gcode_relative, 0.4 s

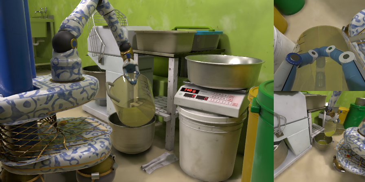R 381 -111 485, -32 -67 -67, -45 73 -51, 0, tips 0 -3 146, 7 3 146, -8 8 147. Camera -414 -1027 769, 64 72 -26, 75 -66 1

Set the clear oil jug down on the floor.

G91 G1 X-0.9 Y-1.0 Z1.0 A11.4 B-6.5 C-0.6 S25.3
